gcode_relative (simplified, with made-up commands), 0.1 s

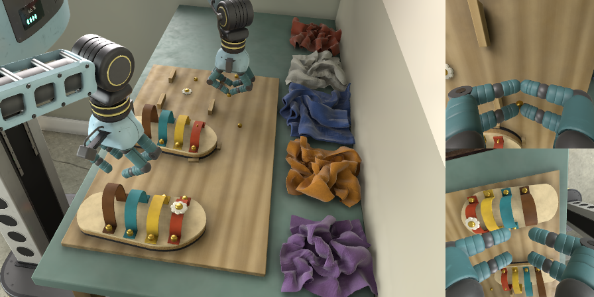R 344 -239 140, 0 -1 -100, -98 18 0, 20, tips 19 -18 109, 19 18 109, -19 18 109, -19 -18 109. L 493 168 47, 0 0 -100, 100 -9 0, 0, tips 18 8 108, 19 -6 108, -19 -8 109, -19 9 109. Base. Camera 569 -697 663, -7 72 -69, 99 14 4

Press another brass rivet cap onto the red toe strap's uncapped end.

T1 G91 G1 X0.0 Y0.0 Z0.0 A0.0 B0.0 C0.0 S19.7
T2 G91 G1 X-9.3 Y-19.1 Z-0.6 A0.0 B0.0 C-0.6 S0.0
